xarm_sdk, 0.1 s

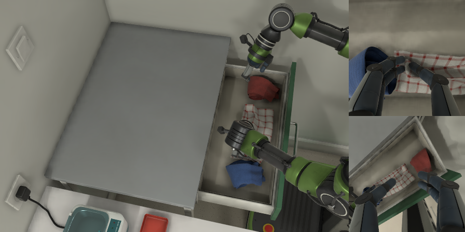R 342 -201 213, 6 -7 -100, -48 -87 3, 46, tips 0 -32 145, 12 31 147, -12 31 147. L 334 7 25, 0 3 -100, -6 -100 -3, 8, tips 0 14 145, 12 -12 146, -12 -10 147. Base. Camera 304 627 1277, 20 -48 -85, -96 -28 -7
right.set_servo_cartesian([342.2, -201.2, 213.5, 178.5, -5.1, -28.8])
right.set_gripper_position(308)
right.move_thumb(0.0, -31.8, 145.4)
right.move_index(11.5, 30.9, 146.8)
right.move_middle(-11.5, 31.0, 146.6)
left.set_servo_cartesian([333.8, 6.7, 25.3, -178.5, 0.0, -3.6])
left.set_gripper_position(52)
left.move_thumb(0.0, 13.9, 145.0)
left.move_index(11.5, -12.1, 146.4)
left.move_middle(-11.5, -9.9, 146.5)
base.move(0.0, 0.0, 0.0)

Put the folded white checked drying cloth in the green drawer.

right.set_servo_cartesian([342.2, -201.2, 213.4, 178.5, -5.2, -28.8])
right.set_gripper_position(307)
right.move_thumb(0.0, -31.6, 145.6)
right.move_index(11.5, 30.7, 147.0)
right.move_middle(-11.5, 30.6, 146.5)
left.set_servo_cartesian([334.4, 6.5, 25.5, -178.5, 0.0, -3.6])
left.set_gripper_position(0)
left.move_thumb(0.0, 10.7, 145.0)
left.move_index(11.5, -7.6, 146.4)
left.move_middle(-11.5, -4.8, 146.6)
